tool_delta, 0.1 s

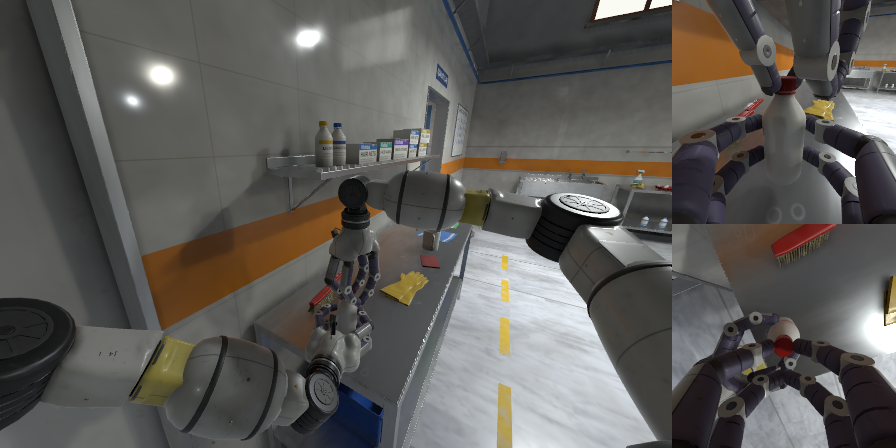R 57 461 673, 0 100 0, 80 0 60, 26, tips 29 -26 234, 29 26 233, -29 10 233, -29 -9 233. L 38 564 689, 26 14 95, 96 0 -26, 59, tips 29 42 234, 29 -43 234, -29 -42 234, -29 43 234. Camera 675, 0 31 95, 100 0 0

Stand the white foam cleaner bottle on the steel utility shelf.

R500499499500500506485t500528487i500460481m500461477r500539477 L501500499500500500485t500486496i500525493m500525493r499478494
